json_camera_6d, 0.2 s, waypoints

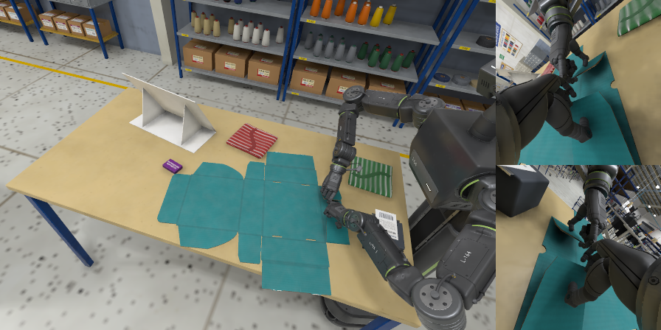R 335 140 1112, -14 79 60, -42 50 -76, 28, tips 13 11 90, 13 67 91, 5 37 62, -8 34 56, -18 33 50. L 329 205 1050, -11 57 81, 29 80 -52, 28, tips 13 -11 91, 13 -66 92, 5 -37 63, -8 -34 56, -18 -33 50. Base. Camera 906, 7 -69 -72
{"right": {"position": [0.335, 0.140, 1.112], "rotation": [0.897, 0.357, -0.261, -0.420, 0.503, -0.756], "gripper": 0.028, "thumb": [0.013, 0.011, 0.090], "index": [0.013, 0.067, 0.091], "middle": [0.005, 0.037, 0.062], "ring": [-0.008, 0.034, 0.056], "little": [-0.018, 0.033, 0.050]}, "left": {"position": [0.329, 0.205, 1.050], "rotation": [0.950, -0.178, 0.257, 0.291, 0.804, -0.519], "gripper": 0.028, "thumb": [0.013, -0.011, 0.091], "index": [0.013, -0.066, 0.092], "middle": [0.005, -0.037, 0.063], "ring": [-0.008, -0.034, 0.056], "little": [-0.018, -0.033, 0.050]}, "base": [0.000, 0.000, 0.000]}

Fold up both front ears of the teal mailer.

{"right": {"position": [0.335, 0.161, 1.124], "rotation": [0.896, 0.359, -0.262, -0.421, 0.496, -0.759], "gripper": 0.028, "thumb": [0.013, 0.011, 0.090], "index": [0.012, 0.068, 0.092], "middle": [0.005, 0.036, 0.062], "ring": [-0.008, 0.034, 0.056], "little": [-0.018, 0.033, 0.050]}, "left": {"position": [0.330, 0.216, 1.071], "rotation": [0.949, -0.178, 0.260, 0.292, 0.808, -0.512], "gripper": 0.029, "thumb": [0.013, -0.011, 0.090], "index": [0.013, -0.068, 0.092], "middle": [0.005, -0.037, 0.062], "ring": [-0.008, -0.034, 0.056], "little": [-0.018, -0.033, 0.051]}, "base": [0.000, 0.000, 0.000]}
